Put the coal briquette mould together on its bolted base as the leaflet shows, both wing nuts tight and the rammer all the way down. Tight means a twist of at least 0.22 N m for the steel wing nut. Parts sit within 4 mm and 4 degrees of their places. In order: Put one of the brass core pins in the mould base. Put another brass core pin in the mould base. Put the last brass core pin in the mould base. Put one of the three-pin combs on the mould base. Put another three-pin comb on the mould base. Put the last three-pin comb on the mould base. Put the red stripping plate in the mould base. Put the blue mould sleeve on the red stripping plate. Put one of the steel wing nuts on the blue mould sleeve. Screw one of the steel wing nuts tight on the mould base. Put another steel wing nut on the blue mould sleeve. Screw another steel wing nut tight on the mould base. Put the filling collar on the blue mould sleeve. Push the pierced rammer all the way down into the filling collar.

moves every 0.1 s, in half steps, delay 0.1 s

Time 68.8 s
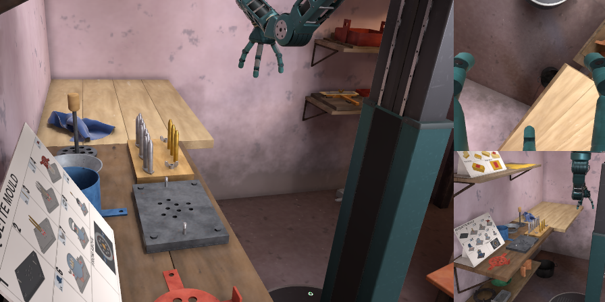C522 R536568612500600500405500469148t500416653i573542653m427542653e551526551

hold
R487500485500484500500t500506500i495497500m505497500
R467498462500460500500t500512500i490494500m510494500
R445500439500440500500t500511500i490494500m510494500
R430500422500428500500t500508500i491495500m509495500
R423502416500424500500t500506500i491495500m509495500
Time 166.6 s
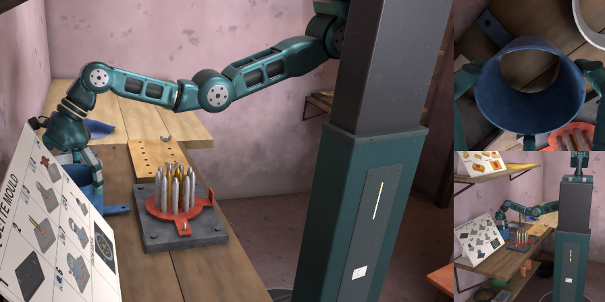C522 R423604455501600500579500562121t500432653i560534653m439535653e498561491

R559394560500480503500
R562400557500480500500
R570412545501478499500
R580418528500476500500
R591430499499476501500
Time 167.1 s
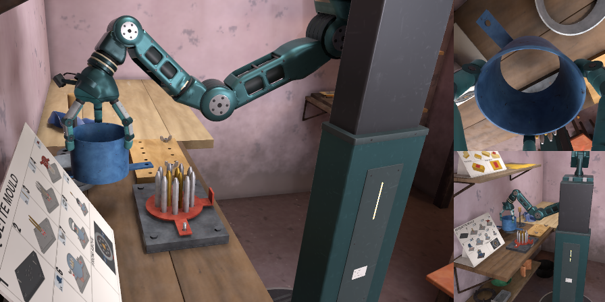C522 R441580469499600500564501577121t500432653i560534653m439535653e500568496

R594440472496476504500i453472492m546472493
R588450442490478507500
R577458422486482512500
R575468412485484511500i454472492m546472493
R577474413486484509500i454472492m546472493
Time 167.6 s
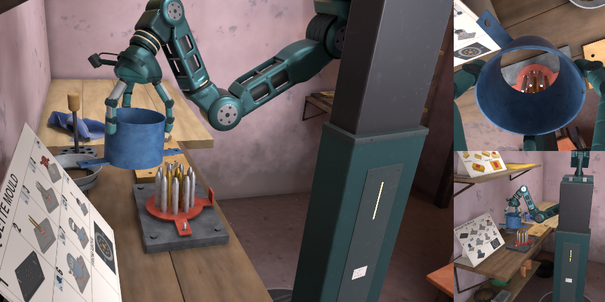C522 R461571456492599492550511586121t500432653i560534653m439535653e506572488

R583484419489482506500i454472492m546472493
R587494423492480503500i454472492m546472493
R587508428497480500500i454472492m546472493
R586522433503480497500i454472492m546472493
R585538440507480495500i454472492m546471493
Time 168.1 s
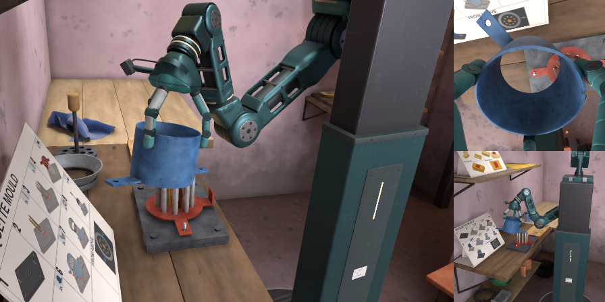C522 R482572435491598485535518592121t500432653i560534653m439535653e518578476

R584548447511478494500i454472492m546471493
R582554455517478494500i454471492m546471493
R579556461518480492500i454471492m546471493
R562546468514484494500i454471492m546471493
R544532475508488497500i454471492m546471493
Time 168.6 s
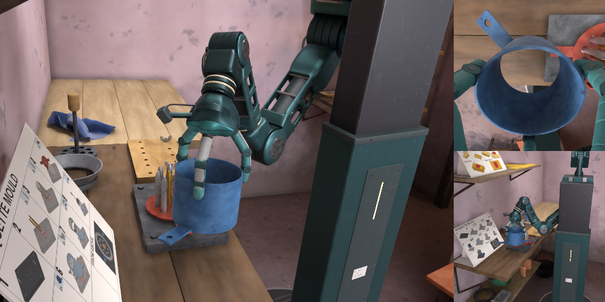C522 R503587422499600497517503598121t500432653i560534653m439535653e532584470

R522512488504492498500i454471492m546471493
Ri454471492m546471493
Ri454471492m546471493
Ri454471492m546471493
Ri454471492m546471493
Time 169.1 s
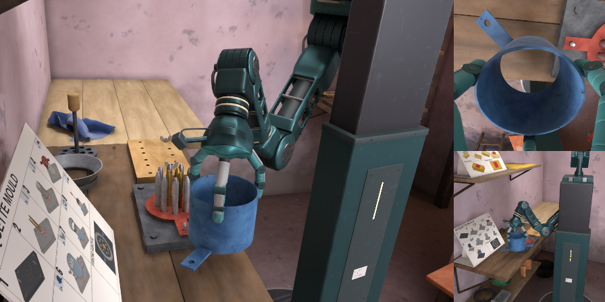C522 R507591419500600500513500599121t500432653i560534653m439535653e534585469

Ri454471492m546471493
R501490501i454471492m546471493
Ri454471492m546471493
Ri454471492m546471493
Ri454471492m545471493
Ri454471492m545471493
Ri454471492m545471493
R501488501i454471492m545471493
R501482501i454471492m545470493e498488496
R501472501i454471492m545470493e499478499
R501464501i454470492m545470493e499468499
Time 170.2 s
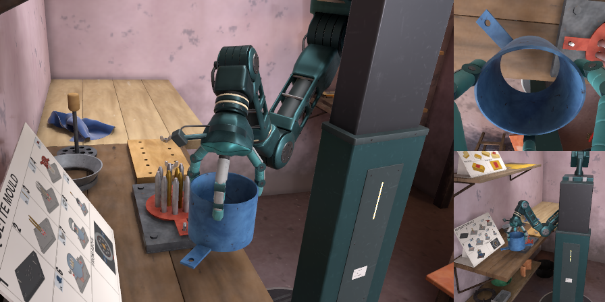C522 R507588419500600500513500599121t500432653i560534653m439535653e534583469

R503454503i454470492m545470493e499460499
R503446503i454470492m545470493e497452494
R501438501i454470492m545470493e494446492
R501440501i454470492m545470493e495448493
R501442501i454470492m545470493e497450494
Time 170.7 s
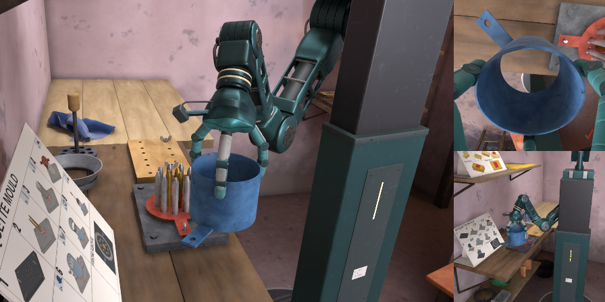C522 R507576419500600500513500599121t500432653i560534653m439535653e533571469

R501448501i454470492m545470493e497452497
R501448501i454470492m545470493e497452497
R501448501i454470492m545470493e497452497
R501450501i454470492m545470493e499454499
R501448501i454470492m545470493e499454499
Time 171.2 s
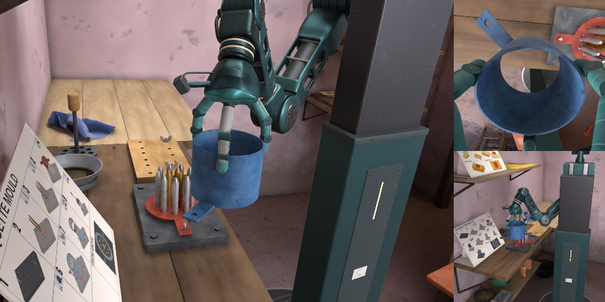C522 R507563419500600500513500599121t500432653i560534653m439535653e533559468

R501448501i454470492m545470493e497452497
R501448501i454470492m545470493e497454497
R501448501i454470492m545470493e497454497
R502452504i454470492m545470493e499456499
R502450504i454470492m545470493e499454499
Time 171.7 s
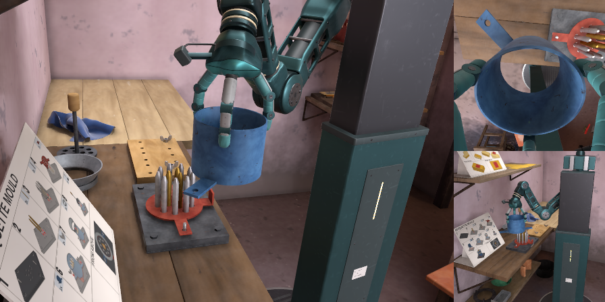C522 R507553419500600500513500599121t500432653i560534653m439535653e533548468

R501450501i454470492m545469493e499454499
R501446501i454470492m545469493e498450496
R501446501i454470492m544469493e498450496
R501446501i454469492m544469493e498452496
R501450501i454469492m544469493e498454496
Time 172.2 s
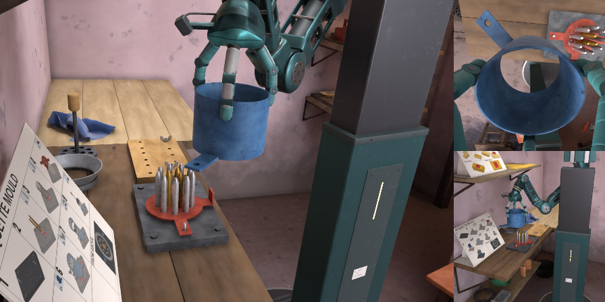C522 R507540419500600500513500599121t500432653i560534653m439535653e533536469

R503450503i454469492m544469493e500456497
R503450503i454469492m544469493e499454499
R501452501i454469492m544469493e500456500
R501460501i455469492m544469493e503460503
R503472503i455469492m544469493e503476506
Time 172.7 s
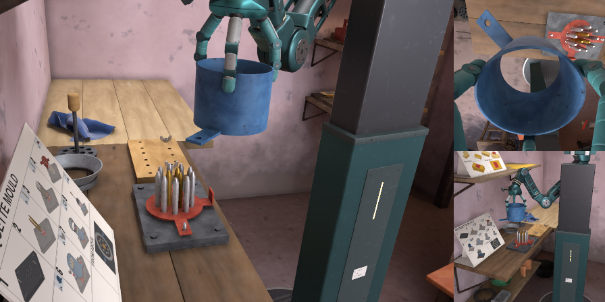C522 R507531419500600500513500599121t500432653i560534653m439535653e534526469

R503482503i455469492m544469493
Ri455469492m544469493
Ri455469492m544469493
Ri455469492m544469493
Ri455469492m544469493
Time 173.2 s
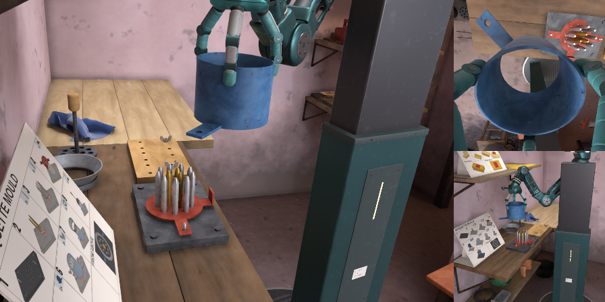C522 R507530419500600500513500599121t500432653i560534653m439535653e534524469

Ri455469492m544469493
Ri455469492m544469493 B505500500
Ri455469492m544469493 B519500500
Ri455469492m544469493 B534500500
Ri455469492m544469493 B543500500
Ri455469492m544469493 B542500500
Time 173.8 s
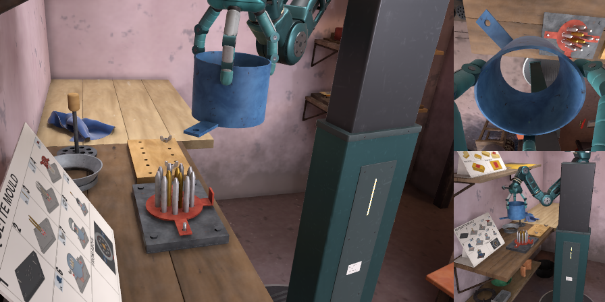C522 R504530426500600501513499599121t500432653i559534653m439535653e529524480

Ri455469492m544469493 B531500500
Ri455469492m544469493 B514500500
Ri455469492m544469493
Ri455469492m544469493
Ri455469492m544469493
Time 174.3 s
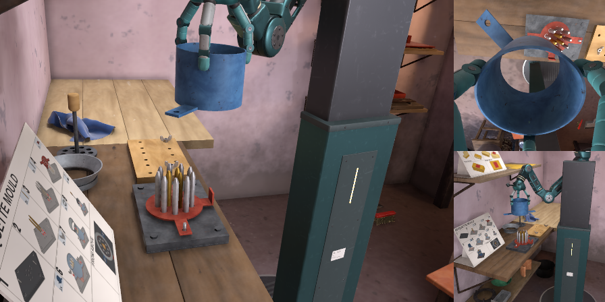C522 R497530438500600500513500599121t500432653i560534653m439535653e525524487

R499490507i455469492m543469493
Ri455469492m543469493
Ri455469492m543469493
Ri455469492m543469493
Ri455469492m543469493
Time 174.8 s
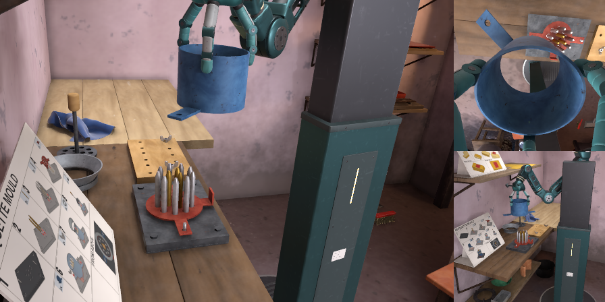C522 R497530438500600499513500599121t500432653i560534653m439535653e525524487

Ri455469492m543469493
Ri455469492m543468493
R498504514500494500500i455469492m543468493
R495522526500484500500i455469492m543468493
R497546533500474500500i455469492m543468493
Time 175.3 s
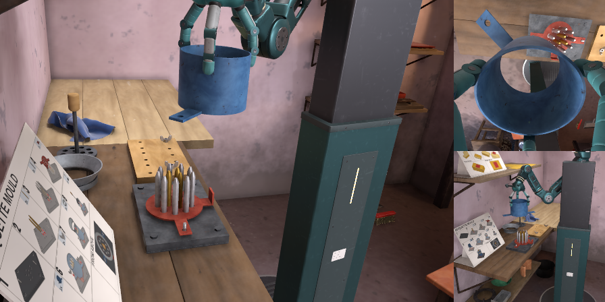C522 R497533439500600500508500600121t500432653i560534653m439535653e525526489

R497562536499468499500i455469492m543468493
R495570541500464500500i455469492m543468493
R488566549500464500500i455469493m543468494
R481560559500464500500i455469493m543468494
R473554565500464500500t500537497i455469493m543468494
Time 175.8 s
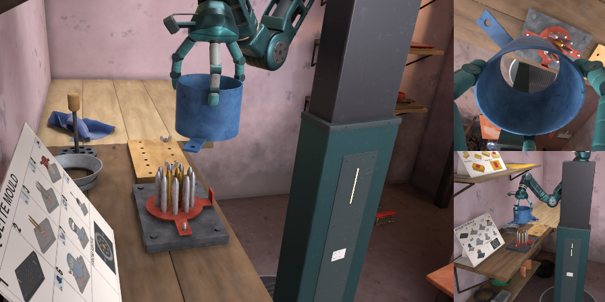C522 R495552450500600500476500597121t500432653i559534653m439535653e528536503

R466554561500464500500i456469492m543468493
R461556551500464500500t500536497i456469492m543468493
R456558536500464500500i456469492m543468493
R449562523500464500500t500537497i456469493m543468494
R457562512500472500500i456469493m543468494
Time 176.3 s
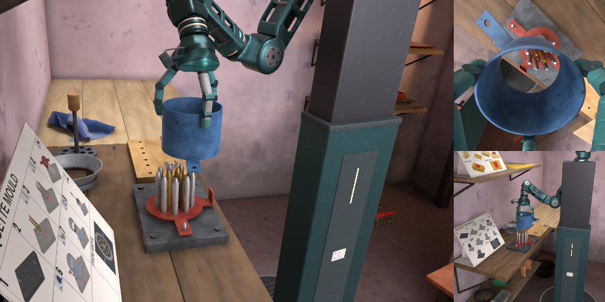C522 R485567461501600499448501585121t500432653i559534653m439535653e524537511

R473564508500482500500i456469493m543468494
R490564505i456469493m543468494
R500564503t500536497i456469493m543468494
R504558501i456469493m543468494
R503548500t500537497i456469493m543468494
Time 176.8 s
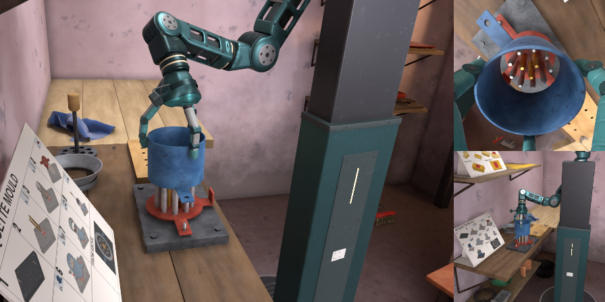C522 R480588463501600500439501579121t500432653i559534653m439535653e524538512

R503528500i456469493m542468494
Ri456469493m542468494
Rt500536497i456468493m542468494
R500490500i456468493m542468494
Rt500537497i456468493m542468494
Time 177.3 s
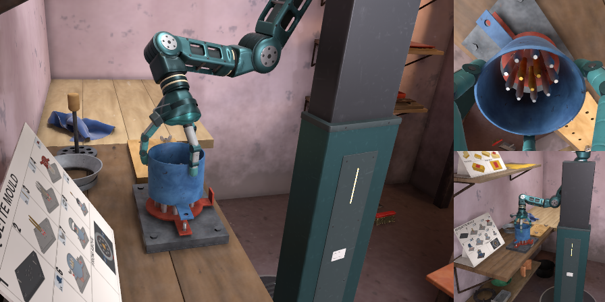C522 R480593463501600500439501579121t500432653i559534653m439535653e525538512

Ri456468493m542468494
R500500500i456468493m542468494
R499512499i456468493m542468494
R500514500t500536497i456468493m542468494
Ri456468493m542468494
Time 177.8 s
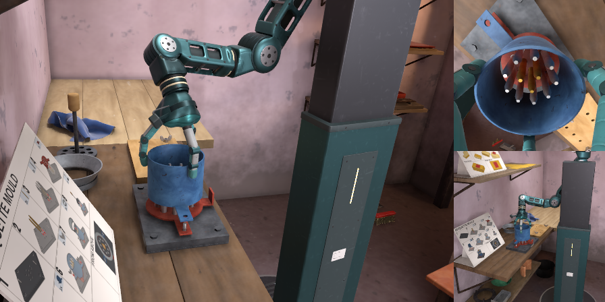C522 R480596462501600500439501579121t500432653i559534653m439535653e525538512

Rt500537497i456468493m542468494
Ri456468493m542468494
Ri456468493m542468494
R500494500i456468493m542468494
R500500500t500536497i456468493m542468494
R501502501i456468493m542468494
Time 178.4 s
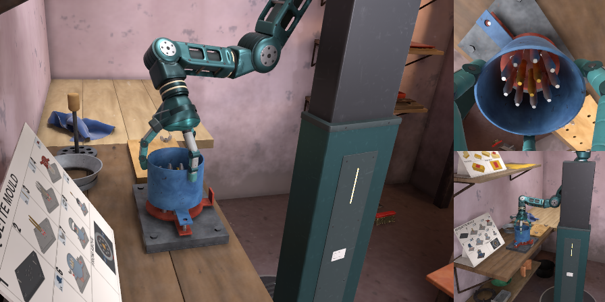C522 R480597462501600499439501579121t500432653i560534653m439535653e524538512

R503504503500498500500t500537497i456468493m542468494
R501502501i456468493m542468494
R500502500i457468493m542468494
R500502500i457468493m542468494
R501504501i457468493m542468494
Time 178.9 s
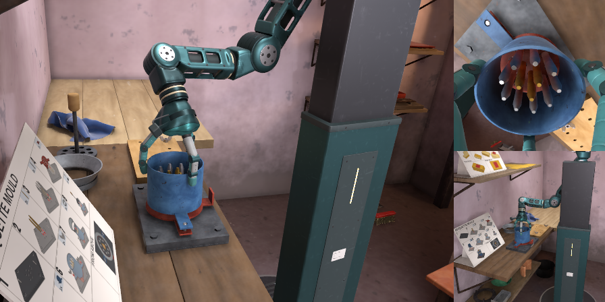C522 R480600462501600500438501579121t500432653i560534653m439535653e524538512

R501504501i457468493m542468494
R501504501t500536497i457468493m542468494
R503504503t500535497i457468493m542468494
Ri457468493m542468494
Rt500536497i457468493m541468494
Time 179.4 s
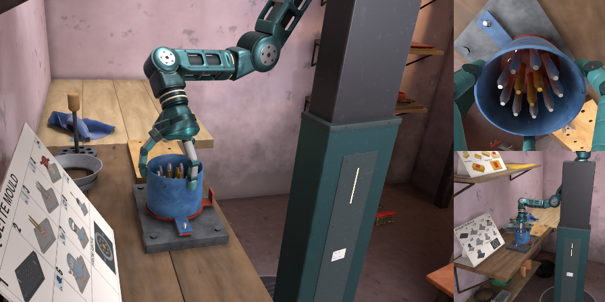C522 R480601462500600501438499579121t500432653i560534653m439535653e524537511

Ri457468493m541468494
Ri457468493m541468494
R502494504i457468493m541468494
R502486504i457468493m541468494
R501482501t500537497i457468493m541468494
R500482500i457468493m541467494
